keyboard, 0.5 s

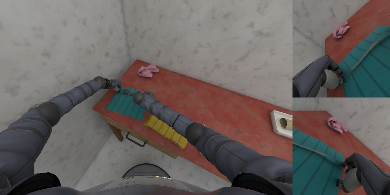R 2 683 453, 1 100 2, 44 -2 90, 17, tips 14 24 124, 16 69 125, 6 44 71, -10 40 65, -22 39 57. L -207 691 553, 0 100 2, -44 2 -90, 0, tips 15 -38 125, 17 -52 126, 7 -45 63, -10 -42 56, -22 -42 51. Base. Head 0 54. Camera 1506, 0 81 58, 100 0 0

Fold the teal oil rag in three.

R> d1 r10 w3 z2 index -1 -1 0 middle 0 0 3 little 0 0 1
